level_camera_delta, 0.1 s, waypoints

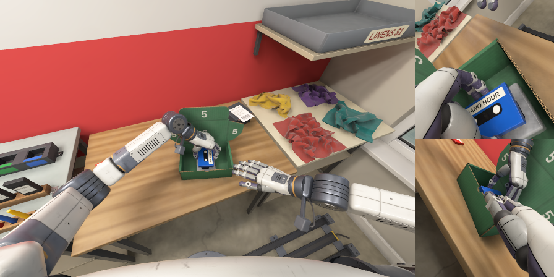R 171 544 224, -16 98 12, -77 -20 61, 29, tips 56 104 74, 27 144 97, 4 153 102, -18 144 98, -40 123 85. L -9 577 386, 0 100 -1, -100 0 -8, 59, tips 14 -11 124, 24 -85 125, 6 -87 125, -10 -43 56, -22 -41 51. Base. Camera 1379, 0 76 64, 100 0 0

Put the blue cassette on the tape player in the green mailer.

R500500500500500500499t500500500i500500500m500500500r500500500l500500500 L500522500500500500486t501487499i499511499m500502500r500500500l501500500 B500500500
